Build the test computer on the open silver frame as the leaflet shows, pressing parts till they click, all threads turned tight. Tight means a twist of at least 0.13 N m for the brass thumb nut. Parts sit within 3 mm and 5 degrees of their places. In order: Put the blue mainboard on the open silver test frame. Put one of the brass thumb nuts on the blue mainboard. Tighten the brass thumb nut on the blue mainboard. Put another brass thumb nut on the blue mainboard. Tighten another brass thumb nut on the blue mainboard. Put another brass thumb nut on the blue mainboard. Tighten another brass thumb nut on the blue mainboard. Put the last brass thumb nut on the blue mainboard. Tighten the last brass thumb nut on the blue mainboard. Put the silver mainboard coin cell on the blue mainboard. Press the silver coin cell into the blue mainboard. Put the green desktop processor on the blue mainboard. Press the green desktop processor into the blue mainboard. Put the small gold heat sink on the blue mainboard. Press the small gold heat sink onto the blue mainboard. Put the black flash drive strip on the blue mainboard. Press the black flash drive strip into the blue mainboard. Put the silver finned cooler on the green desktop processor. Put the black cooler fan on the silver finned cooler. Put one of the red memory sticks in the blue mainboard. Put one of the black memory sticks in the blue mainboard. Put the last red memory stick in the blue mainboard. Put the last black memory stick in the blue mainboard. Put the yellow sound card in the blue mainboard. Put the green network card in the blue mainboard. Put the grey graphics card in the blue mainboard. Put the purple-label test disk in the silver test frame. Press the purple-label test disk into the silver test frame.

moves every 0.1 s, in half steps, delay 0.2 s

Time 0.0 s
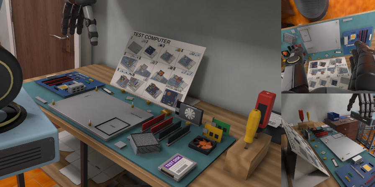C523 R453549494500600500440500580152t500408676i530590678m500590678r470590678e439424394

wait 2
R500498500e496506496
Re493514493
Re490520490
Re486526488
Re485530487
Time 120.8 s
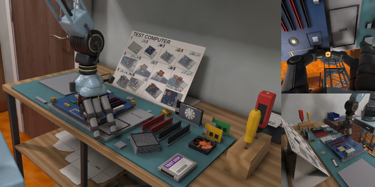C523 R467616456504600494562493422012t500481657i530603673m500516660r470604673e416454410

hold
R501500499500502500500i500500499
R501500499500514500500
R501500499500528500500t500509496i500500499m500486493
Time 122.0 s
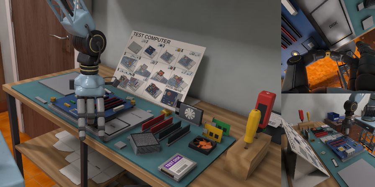C523 R467617456502600493522493403010t500481657i530594676m500514659r470605672e414456413

R500498497500538500500
R500500497500534500500
R500500497500526500500
R500500497500518500500
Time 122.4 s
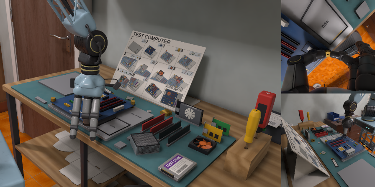C523 R467617456500600493494493400010t500481657i530594676m500514659r470605672e412456415

R500500497500514500500
R500500497500512500500
R500500500500496500500
hold
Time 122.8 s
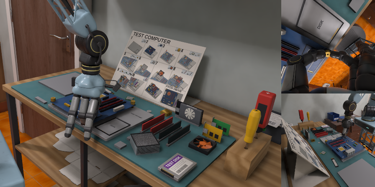C523 R466617456499600493480493402010t500481657i530594676m500514659r470605672e411457416

hold
hold
hold
R500496500500484500500t500508496m500486493r500502499
R500494500500472500500t500501500m500499500r500501500
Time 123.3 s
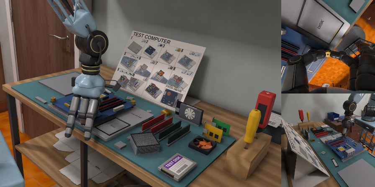C523 R466617456499600492482492402010t500482657i530594676m500515659r470605672e411457416

R500494500500480500500t500499500m500499500
Rm500500499
Rt500500499m500500499
Rt500499499i500502499m500500499r500501499
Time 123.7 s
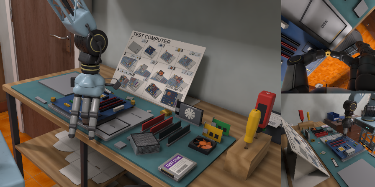C523 R467616456500600492495492400013t500480658i530594676m500516661r470605672e412456414

Rt500495499i500504498m500504498r500503498
Rt500494500i500515492m500506499r500512492
Ri500517491m500506499r500511492
Rt500499501i500516490m500503501r500516488
Ri500514490
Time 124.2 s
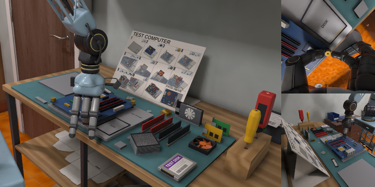C523 R466616456500600492495492400020t500476657i530599674m500520659r470605672e412456414

Ri500512491r500510492
Ri500509493
Ri500505496r500505496
hold
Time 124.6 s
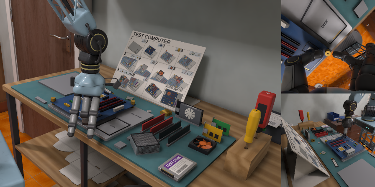C523 R466616456500600492495492400025t500475658i530619661m500523660r470619662e412456414

Rr500505496
R500496497i500501499r500503497
R501488499500498500500
R504480499500494500500r500502498
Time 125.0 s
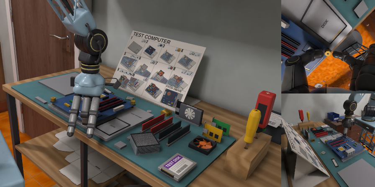C523 R466616456500600492495492400025t500475658i530624657m500523660r470623659e412456414

R514482500500486500500r500504496
R528490501499472499500
R545494501500456497500
R559494502500444497500
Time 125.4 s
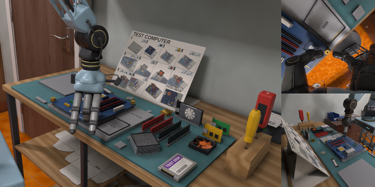C523 R468612455500600492500492400025t500475658i530625657m500523660r470622660e412455411

R566494500500436497500
R568494502500434497500
R568494502500432497500
R568494499500432497500
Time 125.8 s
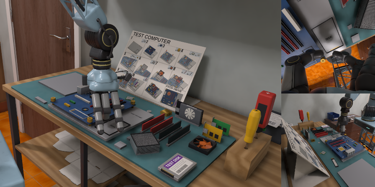C523 R480611456505600493539492408025t500475658i530625657m500523660r470622659e418455411

R569494500502432496500
R569494500502434496500
R571494499502434496500
R569494500503434497500
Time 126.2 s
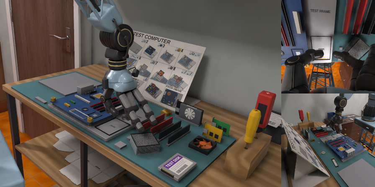C523 R495610456509600497579491440025t500475658i530625657m500523660r470622659e427456410

R565494499503436497500
R565494499503438497500
R564494500501438499500
R564494500503438500500
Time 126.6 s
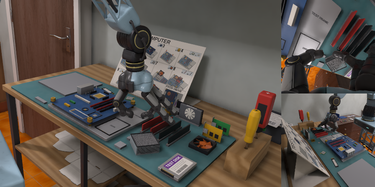C523 R509609456511599503598490485025t500475658i530625657m500523660r470622659e437456407

R564494500504440499500
R565496499504440499500
R566496500503438500500
R569494500503434500500
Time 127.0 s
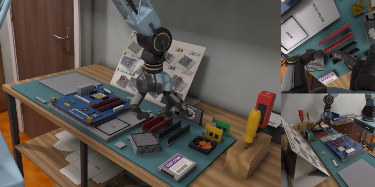C523 R523608457508599509595489531025t500475658i530625657m500523660r470622659e449458404

R571494499503432500500
R571494499503432500500
R572496500503434500500
R572494500504434502500
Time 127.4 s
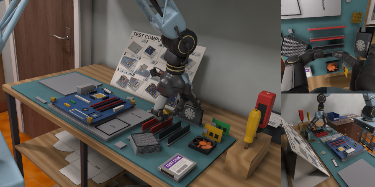C523 R538607457502599513569489572025t500475658i530625657m500523660r470622659e463462400

R571494502504432502500
R571494502501432501500
R571496502501434501500
R571496502501434501500e564550500
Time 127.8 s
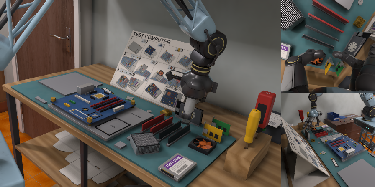C523 R553605457494599514525488596025t500475658i530625657m500523660r470622659e478470396

R569496500501436501500
R564496503501440501500
R552506503501450501500
R541520502500460500500
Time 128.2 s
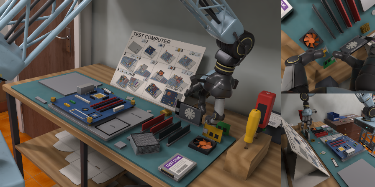C523 R568604457486598510475487596025t500475658i530625657m500523660r470622659e492480396

R528536504500474500500
R517548503500484500500
R508546500500492500500
R501532499
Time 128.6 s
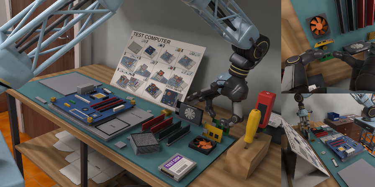C523 R577608457482598505447486584025t500475658i530625657m500523660r470622659e502491397

R500516500
hold
hold
hold
